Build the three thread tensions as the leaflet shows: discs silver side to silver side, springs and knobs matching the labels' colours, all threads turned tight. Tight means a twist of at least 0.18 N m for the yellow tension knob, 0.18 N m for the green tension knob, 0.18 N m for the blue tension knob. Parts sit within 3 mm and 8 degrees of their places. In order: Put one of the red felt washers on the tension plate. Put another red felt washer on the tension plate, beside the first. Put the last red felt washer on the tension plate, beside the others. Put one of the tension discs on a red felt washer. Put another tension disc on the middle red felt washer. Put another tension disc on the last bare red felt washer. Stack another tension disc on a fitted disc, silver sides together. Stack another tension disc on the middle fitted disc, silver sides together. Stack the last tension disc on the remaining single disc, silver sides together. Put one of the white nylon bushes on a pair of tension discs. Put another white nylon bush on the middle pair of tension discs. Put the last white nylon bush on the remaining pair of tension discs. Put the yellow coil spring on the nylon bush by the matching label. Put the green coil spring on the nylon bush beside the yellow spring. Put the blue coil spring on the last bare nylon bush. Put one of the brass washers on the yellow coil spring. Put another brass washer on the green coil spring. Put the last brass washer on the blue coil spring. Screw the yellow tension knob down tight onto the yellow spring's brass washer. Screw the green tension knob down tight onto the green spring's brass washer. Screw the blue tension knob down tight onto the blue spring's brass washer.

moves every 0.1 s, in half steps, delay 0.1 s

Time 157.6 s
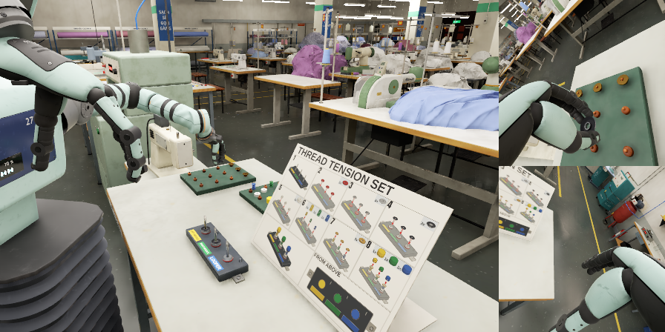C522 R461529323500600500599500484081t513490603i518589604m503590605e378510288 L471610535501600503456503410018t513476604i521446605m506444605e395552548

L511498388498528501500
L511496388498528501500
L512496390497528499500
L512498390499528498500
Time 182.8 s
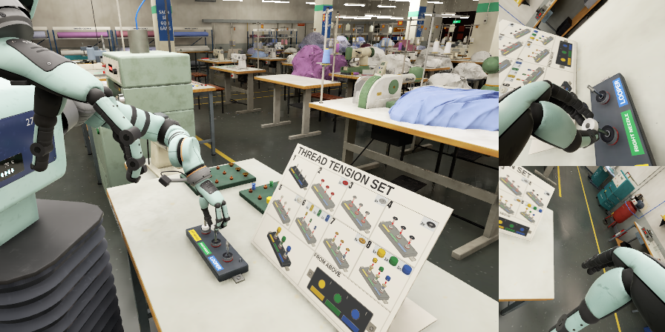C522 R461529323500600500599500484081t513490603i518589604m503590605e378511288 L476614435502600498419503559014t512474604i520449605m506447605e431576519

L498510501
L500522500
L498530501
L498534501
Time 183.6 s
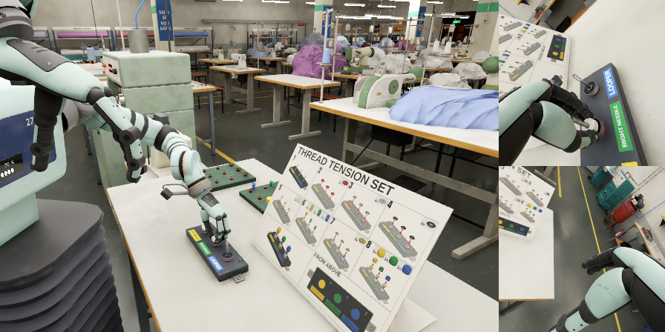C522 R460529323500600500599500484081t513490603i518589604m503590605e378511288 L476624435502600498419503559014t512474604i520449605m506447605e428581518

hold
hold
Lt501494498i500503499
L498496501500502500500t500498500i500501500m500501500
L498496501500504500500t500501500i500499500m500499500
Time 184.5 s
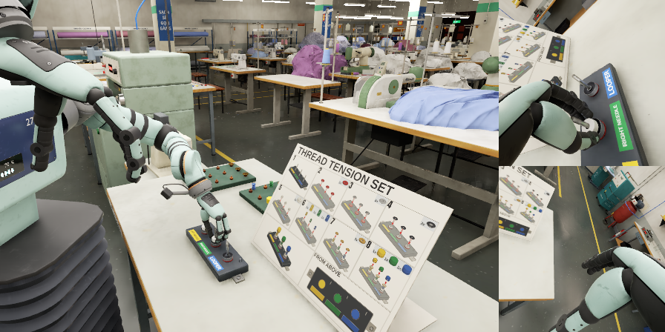C522 R461529323500600500599500484081t513490603i518589604m503590605e378511288 L476623435502600498420503560019t512477604i520446605m506445605e429580519

L499464506
L505450521t501503500
L513446544500498500500t501501500
L524460571500494500500
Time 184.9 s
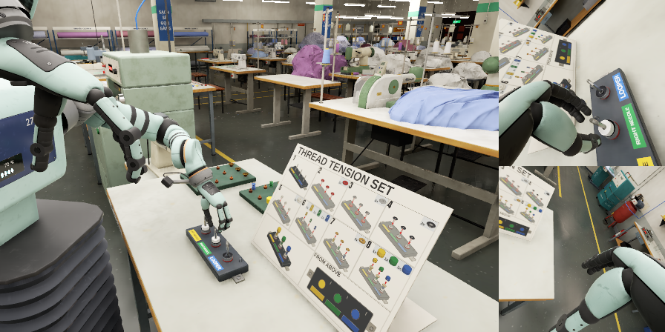C522 R461529323500600500599500484081t513490603i518589604m503590605e378511288 L478613439503600498420503560026t512480604i520441605m506441605e430573523

L533480591500494500500
L541490598500494500500
L543494599500492500500
L547496594500492500500
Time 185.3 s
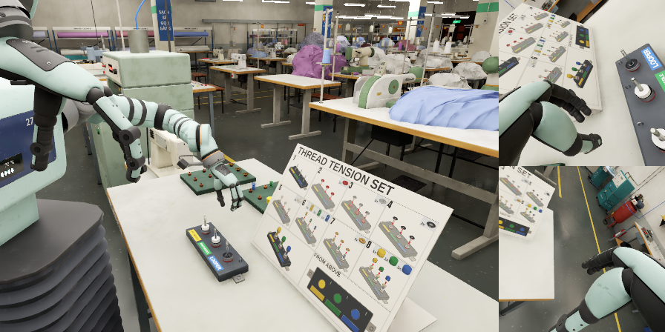C522 R460529323500600500599500484081t513490603i518589604m503590605e378511288 L487611460502600498417503555026t513480604i520441605m506441605e423564534

L551498591500494500500
L554498589502494499500
L557498587502492499500
L560496585502492499500
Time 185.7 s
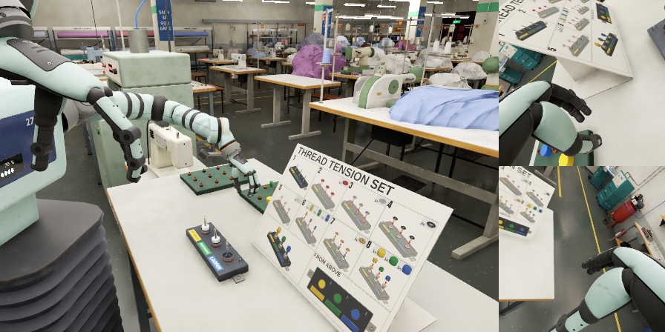C522 R461529323500600500599500484081t513490603i518589604m503590605e378511288 L499611480502600498414503551026t513480604i520441605m506441605e420558537

L564496582502492499500
L569498579502492499500
L572500577502492499500
L574506573502492499500
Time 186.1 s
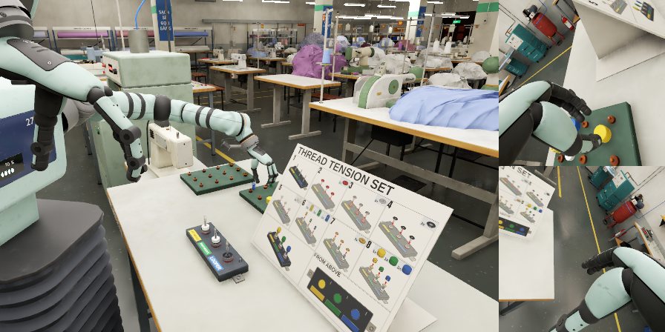C522 R461529323500600500599500484081t513490603i518589604m503590605e378511288 L514611498502600498411503546026t513480604i520441605m506441605e424560534

L574512568502494499500
L564524555502496499500
L549534539502496499500
L526534521
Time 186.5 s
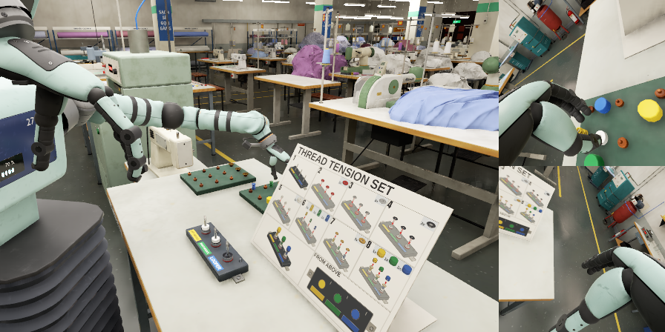C522 R461529323500600500599500484081t513490603i518589604m503590605e378511288 L529617511502600498410503543026t513480604i520441605m506441605e435564522

L508528504
L499516498
hold
hold
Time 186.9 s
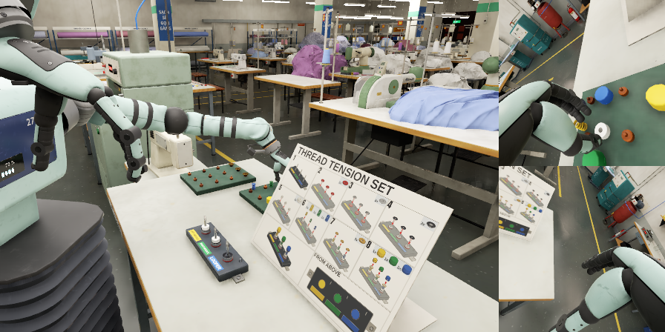C522 R460529323500600500599500484081t513490603i518589604m503590605e378511288 L530621512502600499410503543026t513480604i520441605m506441605e437566519

hold
hold
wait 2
L496494498
hold
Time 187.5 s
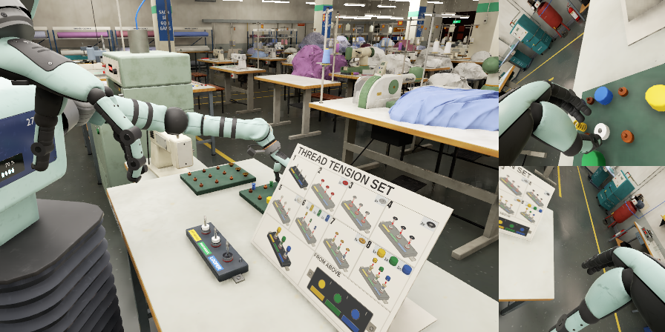C522 R461529323500600500599500484081t513490603i518589604m503590605e378511288 L530621511502600499410503543026t513480604i520441605m506441605e437566519

hold
hold
L499508498
L500518500
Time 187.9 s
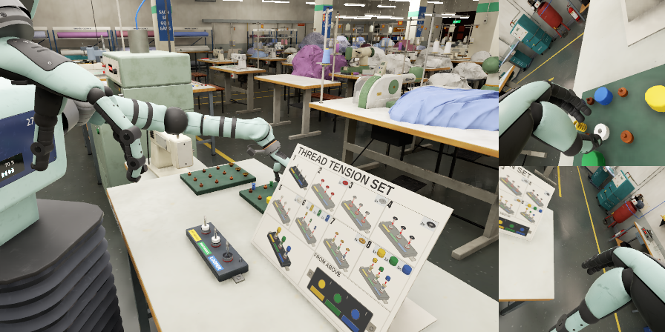C522 R460529323500600500599500484081t513490603i518589604m503590605e378511288 L530622511502600499410503543026t513480604i520441605m506441605e437567519

L498520501
L497520499
L497516499
L497508499
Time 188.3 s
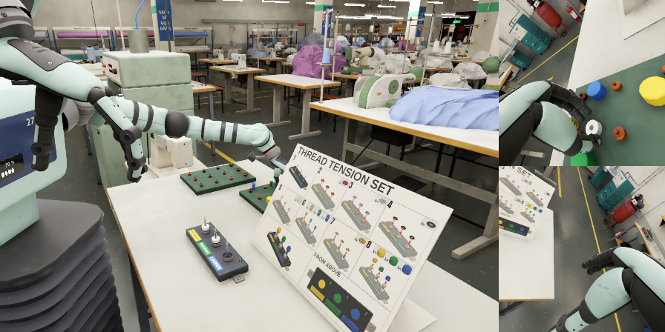C522 R461529323500600500599500484081t513490603i518589604m503590605e378511288 L530627511502600499410503543026t513480604i520441605m506441605e438569516

L497502499
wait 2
Lt500497500i500503500m500503500
Lt500495500i500505500m500505500
Lt500495500m500505500
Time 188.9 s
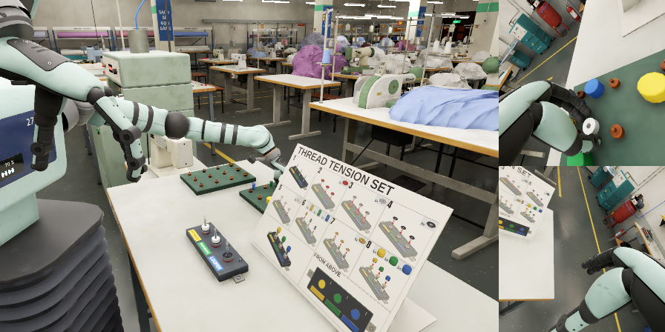C522 R461529323500600500599500484081t513490603i518589604m503590605e378511288 L530628511502600499410503543024t513479604i520443605m506443605e438569516

Lt500495500i500505500m500505500
Lt500496500i500505500m500505500
Lt499500500i500505500m500503500
Lt500497499i499501499m500501499
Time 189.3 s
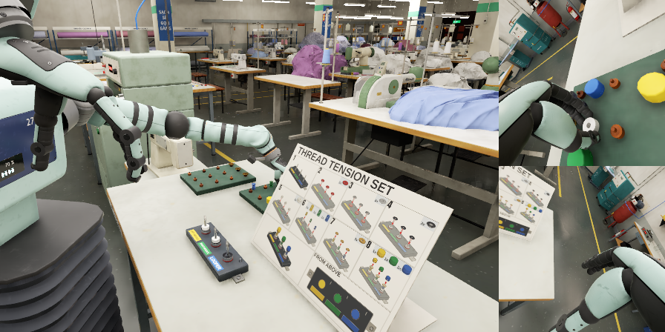C522 R460529323500600500599500484081t513490603i518589604m503590605e378511288 L530628511502600499410503543016t513476605i520448606m506448606e438569516

Lt501492498i499502499m499503498
Lt501489497i499502499
L497488499
L497478499i499504499m500504499
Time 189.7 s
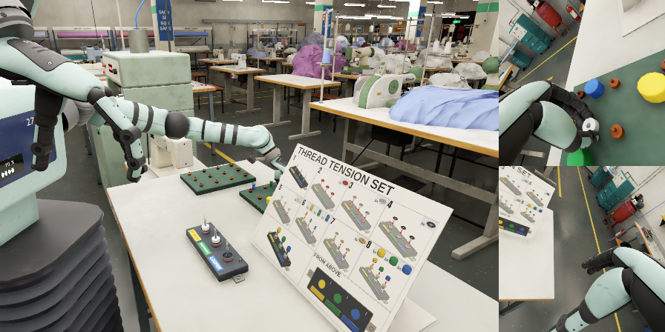C522 R461529323500600500599500484081t513490603i518589604m503590605e378511288 L530627511502600499410503543014t513475604i520447605m505448605e438569516

L496468498t500492498
L492456496
L474440484500502500500t500495499i500504499m500503499
L452434470500504500500
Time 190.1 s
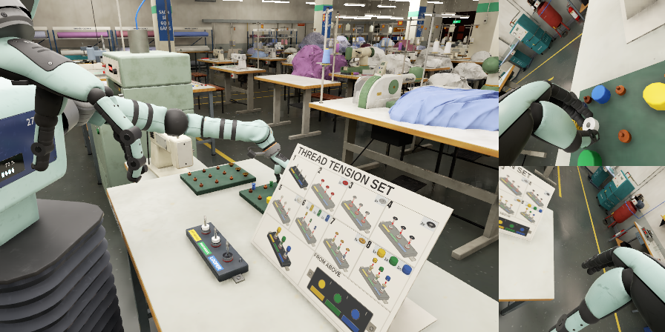C522 R461529323500600500599500484081t513490603i518589604m503590605e378511288 L529620511502600499410503543014t513474604i520447605m505448605e434565523

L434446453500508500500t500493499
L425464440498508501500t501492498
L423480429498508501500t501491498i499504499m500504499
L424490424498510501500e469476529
